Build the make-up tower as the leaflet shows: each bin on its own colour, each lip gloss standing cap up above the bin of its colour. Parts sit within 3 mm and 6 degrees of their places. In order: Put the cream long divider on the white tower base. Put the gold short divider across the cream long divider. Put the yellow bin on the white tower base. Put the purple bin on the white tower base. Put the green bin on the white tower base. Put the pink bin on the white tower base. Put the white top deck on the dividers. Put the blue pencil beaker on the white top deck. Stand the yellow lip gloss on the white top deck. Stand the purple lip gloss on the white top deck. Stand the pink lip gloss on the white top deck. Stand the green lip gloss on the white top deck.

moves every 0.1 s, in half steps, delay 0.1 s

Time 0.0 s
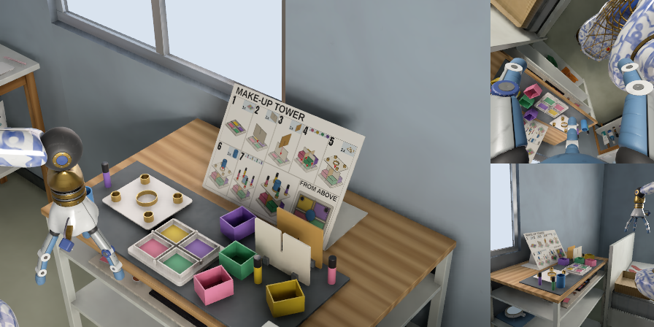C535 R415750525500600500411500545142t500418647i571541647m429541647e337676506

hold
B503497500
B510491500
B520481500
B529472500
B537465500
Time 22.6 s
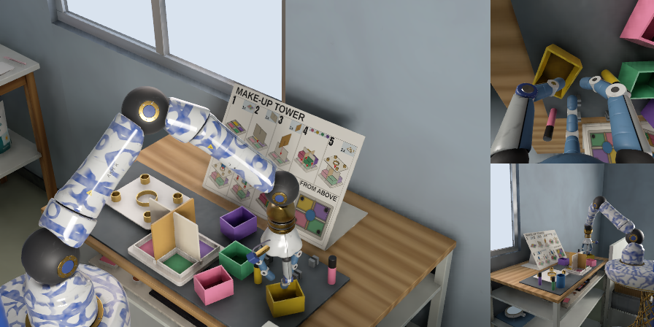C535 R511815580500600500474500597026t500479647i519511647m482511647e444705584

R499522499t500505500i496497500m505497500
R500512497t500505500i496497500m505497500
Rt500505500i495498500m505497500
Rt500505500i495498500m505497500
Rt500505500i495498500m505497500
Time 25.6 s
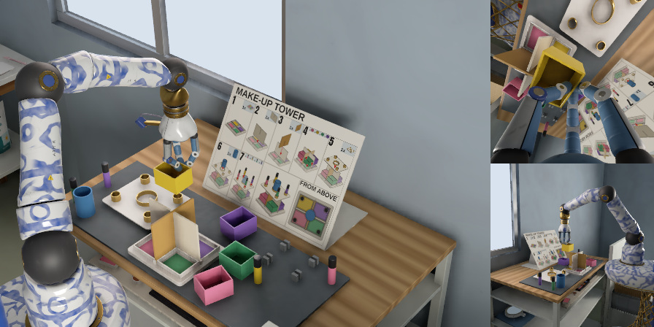C535 R451783645501600500566500575000t500491646i505504646m495504646e390696597

R499620476e504528530
R502606473e508526525
R501578479
R500542486
hold
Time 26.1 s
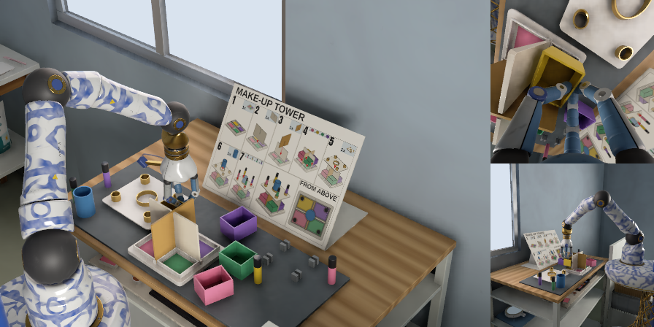C535 R450808641500600500567500574000t500491646i505504646m495504646e390703604

hold
hold
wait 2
R501506499
R501512499497502500500
R500516497
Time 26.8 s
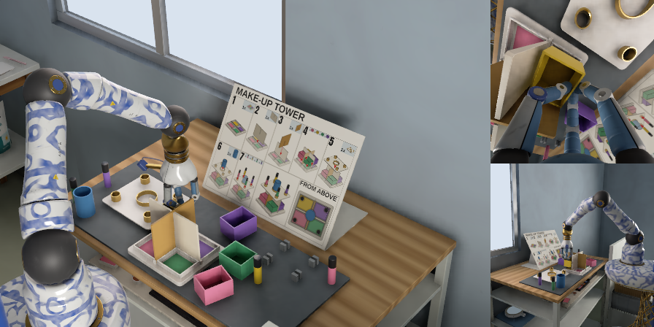C535 R450809640500600500567499574000t500491646i505504646m495504646e391704604

R500516497
R500516497
R500518500
R500520500
R500518500
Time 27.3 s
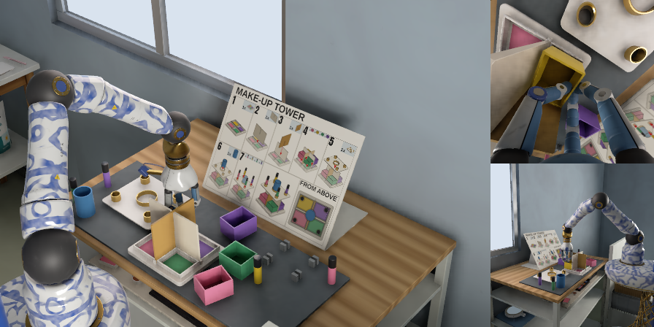C535 R450814640500600499567501574000t500491646i505504646m495504646e392706606

hold
R500504500
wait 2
R500498500t500522486i475484478m527484478
Rt500508496i490494494m510494494
Rt500499500i501500500m499500500
R500498500t500499500i501500500m499500500
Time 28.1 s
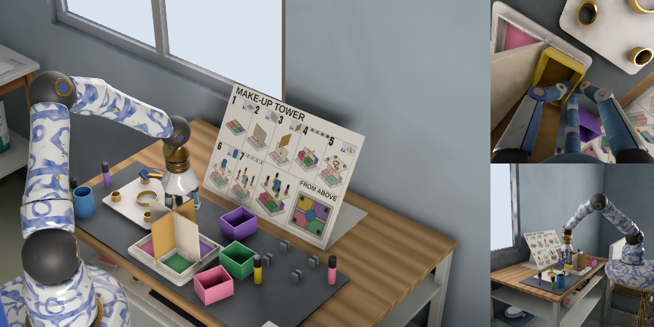C535 R450816640500600499567500574000t500491646i506504647m495505646e392707607

Rt500499499i501501499m499501499
Rt500499499i501501499m499501499
Rt500495499i505503499m495502499
Rt500488500i511505500m489505500
hold
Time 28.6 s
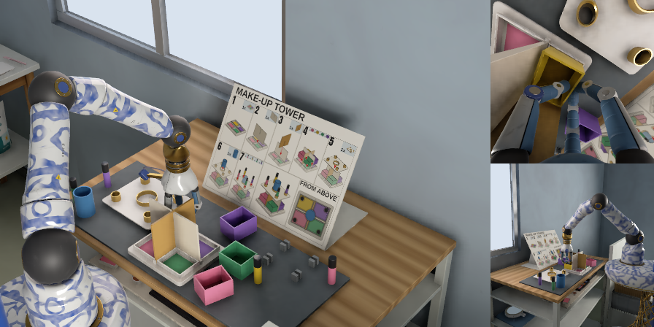C535 R450816640500600499567500574008t500486646i509507646m491507645e392707607

Rt500494501m492504501
R500494500
R500468506t500498500i505502500m495502500
R503436514m496502501e489482486
R521410521500502500500e499482484
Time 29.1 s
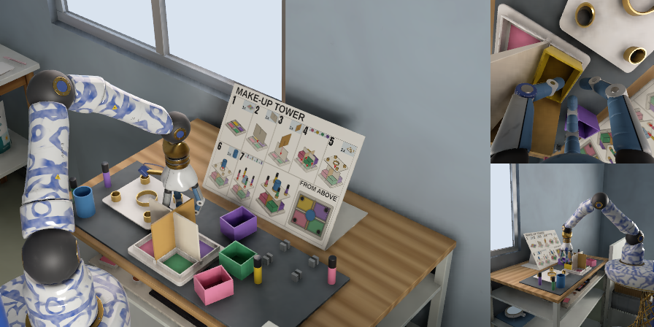C535 R451809641500600499567500574031t500476647i520512646m480512646e391705605

R547404524500504500500e518488490
R583424519500510500500
R609454513500512500500
R626490508500514500500
R627518503503514500500
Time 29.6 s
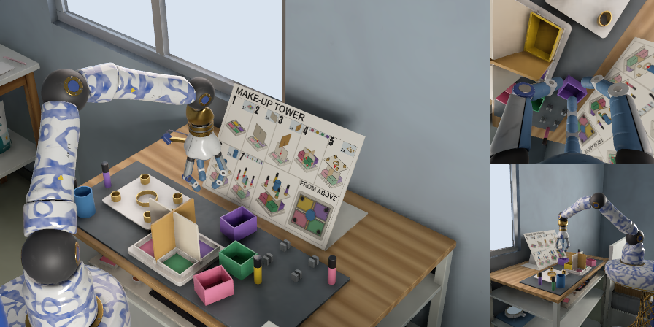C535 R469793645500600499572501569034t500475646i522512646m478513647e400705605

R616550500503512500500e595564524
R599570498501510499500e581570522
R564576499501506499500e554560517
R533566499
R511540500
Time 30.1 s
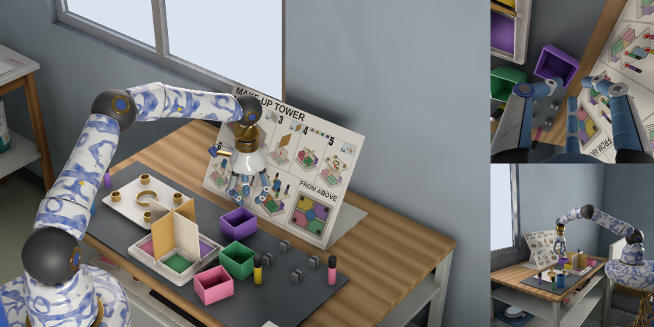C535 R493808645500600499578501563034t500475646i522512646m478513647e422721611

hold
R500500500501502499500
hold
hold
R499514499t500502500i498499500m503498499
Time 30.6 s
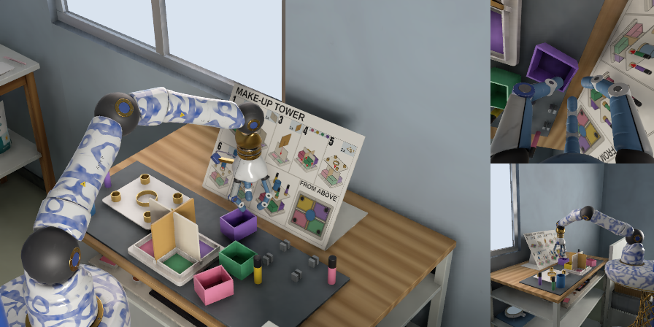C535 R493811645500600500578500562034t500475646i522512646m478513647e423724612

R497526497t500505500i496498500m505497499
R499534499
R499532499t500505500i496498500m504498500
R499524499t500505500i496498500m503498500
R499512499i496498500m503498500
